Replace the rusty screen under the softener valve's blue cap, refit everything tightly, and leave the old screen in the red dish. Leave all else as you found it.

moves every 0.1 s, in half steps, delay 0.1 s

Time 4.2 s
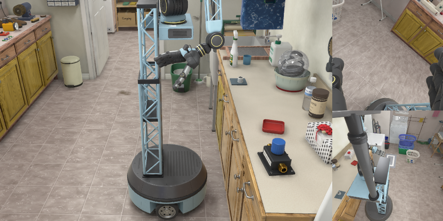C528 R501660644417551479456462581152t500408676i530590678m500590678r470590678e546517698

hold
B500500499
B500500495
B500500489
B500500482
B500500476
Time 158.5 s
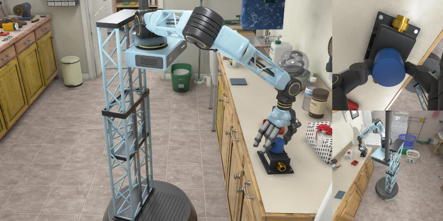C528 R624716572500600499406500467048t500465674i530603674m500537677r470595676e533580547

R500518502502512500500
hold
R500518502500508500500
R500520502500508500500
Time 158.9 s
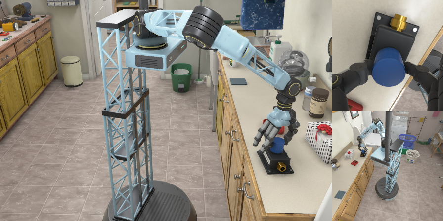C528 R624716572501600499404500471048t500465674i530603674m500537677r470595676e533580547

R500518502500508500500
R500518502502508502500
R500518502502508502500
R500520502502508500500
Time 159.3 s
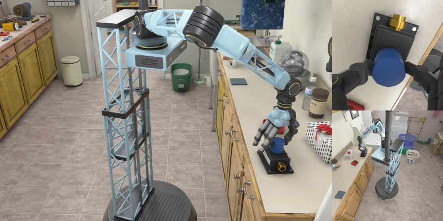C528 R624716572500600499403500474048t500465674i530603674m500537677r470595676e533580548

R500520502500508500500
R500518502500510500500
hold
R500518502502510500500
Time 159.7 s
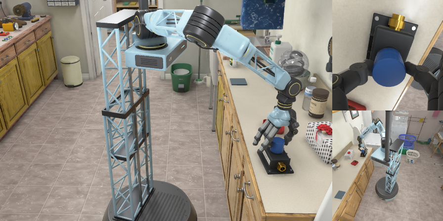C528 R624716572500600499403500477048t500465674i530603674m500537677r470595676e533580548

hold
R500520502502510500500
R500520502502512500500
hold
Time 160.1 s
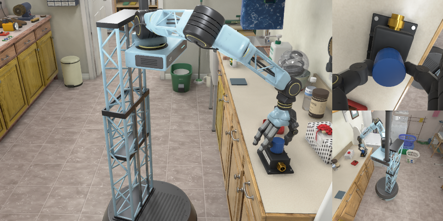C528 R624716572500600499402500478048t500465674i530603674m500537677r470595676e533580548

R502502500500500500500
hold
hold
hold
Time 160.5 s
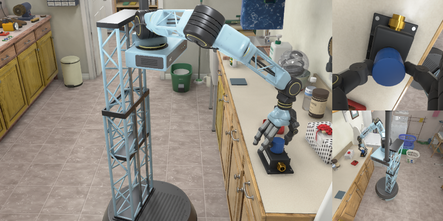C528 R624716572500600499403500476048t500465675i530603674m500536677r470595676e533580548

hold
R502502500t500525492m500458484
R502498500t500511497i500502499m500480495
Rt500499500i500501500m500499500
R502496500m500500501
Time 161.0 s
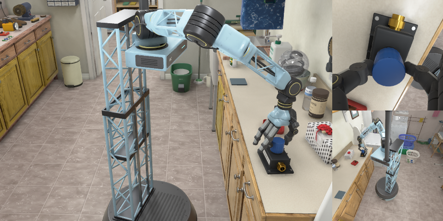C528 R624716572500600499403500477050t500464675i530603674m500537678r470595676e533579548

R500494500t500499500m500499500
R500494500t500499500i500499501m500499500
R500494500t500497500i500502499m500500499r500504498
R500490500t500493500i500506496m500504499r500508496
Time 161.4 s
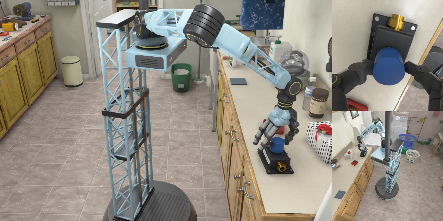C528 R624715572500600499402500478054t500462675i530603673m500540678r470595676e533579548

R500480500t500490500i500511492m500508499r500516491
R500468500t500488501i500512492m500511500r500516490
R500454500t500487501m500511500r500516490
R500448500498498500500t500487501i500515488m500511501r500512492
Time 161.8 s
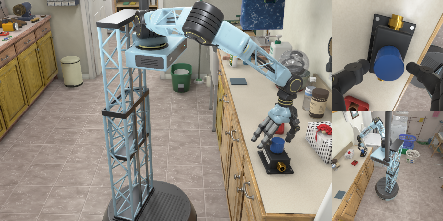C528 R624710572500600499402500479073t500452675i530611668m500549678r470611667e531575548

R495458503491488494500t500487500i500510492m500511500r500510492
R489476508483476487500i500509492m500507500
R485484509476468482500i500505496e488448513
R485484509474466481500i500504496r500502498e488452513
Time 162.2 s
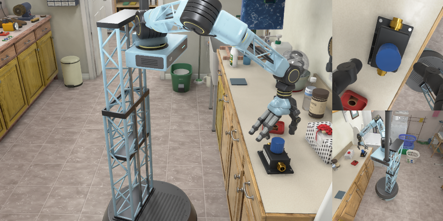C528 R623703572507599492405504468097t500439676i530621660m500560678r470623658e529565550

R485484509472464481500
R484484509472464481500
R484484509471464479500
R484484509471464479500e475486495
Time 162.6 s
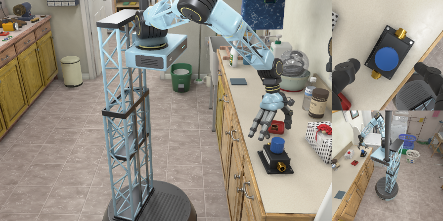C528 R620700574524594476417507444099t500438676i530624657m500560678r470624657e527556553

R485484507474464481500e469502488
R487486509476466480500
R489488506476472482500
R489490506478476484500
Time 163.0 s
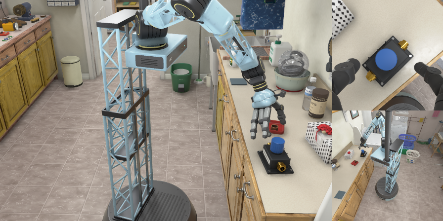C528 R618696575543585468434505425099t500438676i530625657m500560678r470624657e520557550

R493490504483480487500
R493494504488482490500
R496496503493490493500
hold
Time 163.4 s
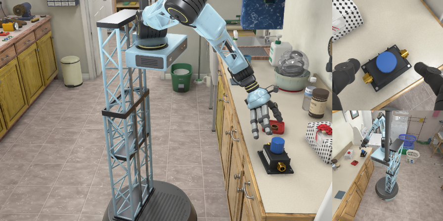C528 R616694576553577466446500416099t500438676i530625657m500560678r470624657e516560548

hold
hold
hold
hold
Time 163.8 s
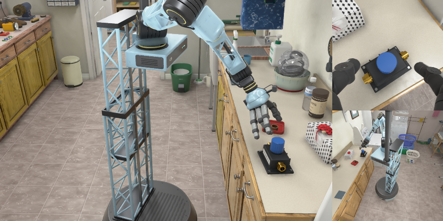C528 R617694576554577465446500416099t500438676i530625657m500560678r470624657e516560547

hold
hold
hold
hold
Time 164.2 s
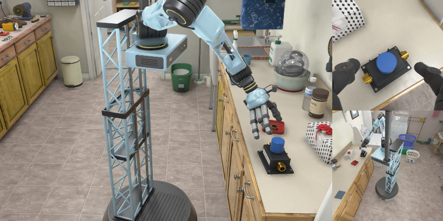C528 R617694576554577465446500416099t500438676i530625657m500560678r470624657e516560547

hold
hold
hold
hold
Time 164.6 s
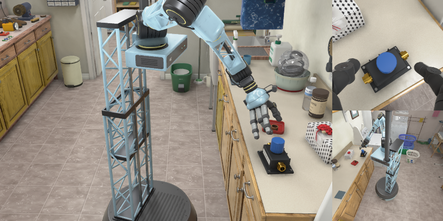C528 R617694576554577465446500416099t500438676i530625657m500560678r470624657e516560547

done
